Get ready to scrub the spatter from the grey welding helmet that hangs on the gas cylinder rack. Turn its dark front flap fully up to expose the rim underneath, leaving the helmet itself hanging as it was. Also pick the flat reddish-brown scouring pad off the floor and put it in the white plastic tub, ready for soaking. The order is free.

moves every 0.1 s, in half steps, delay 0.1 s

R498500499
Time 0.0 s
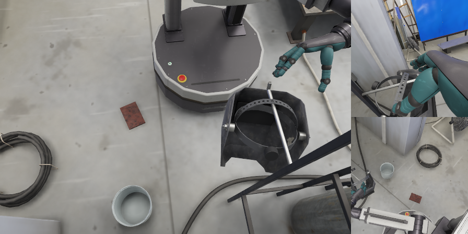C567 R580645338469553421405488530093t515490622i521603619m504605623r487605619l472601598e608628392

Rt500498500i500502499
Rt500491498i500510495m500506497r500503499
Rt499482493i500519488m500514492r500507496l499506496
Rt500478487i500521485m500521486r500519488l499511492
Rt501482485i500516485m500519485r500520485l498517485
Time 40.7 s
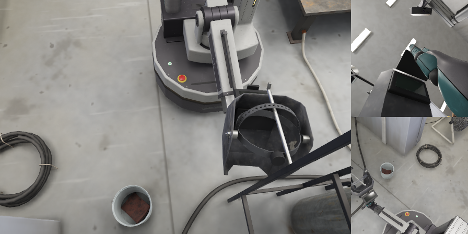C567 R576720342511419442488441580025t555604575i527640592m504648599r482641592l461620582e567768371

R465574488513508501500m500501498
R444570492513512501500m500501499
R427562494513514501500
R415554494513514501500
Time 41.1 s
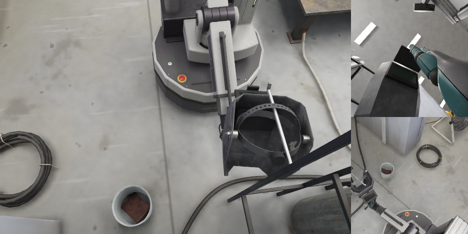C567 R569735340509425435492434575026t555604575i527640592m504650597r482641592l461620582e561780373

R410546495514514499500
R410538495514514499500
R417528495514514499500
R430520496513512498500
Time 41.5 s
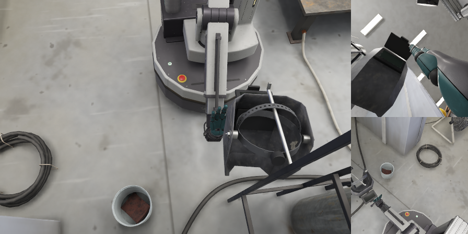C567 R551746339503432427500427568026t555604575i527640592m504650597r482641592l461620582e546787377

R448514497508508498500
R469508498504506498500
hold
hold
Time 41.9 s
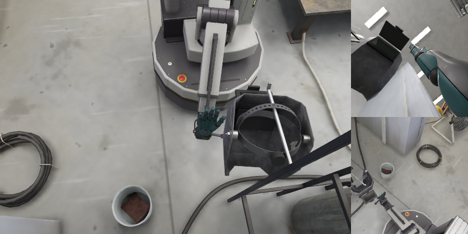C567 R539749338498436423503423564026t555604575i527640592m504650597r482641592l461620582e538789380

R500500500
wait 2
Rl500501499
Rt511493504i499496506m500498503r500500501
Rt522468520i498488513m500490510r501496506l500500501
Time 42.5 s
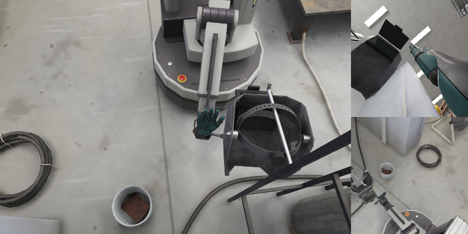C567 R539749338497436423503423563026t555604575i527640592m504650597r482641592l461620581e538789380

Rt513439537i496474521m500475519r503488513l503495507
Rt480418543i496473519m499467520r504472522l507488513
Rt445417528i497482511m499472514r504470520l509486513
Rt447444511i498487506m500480507
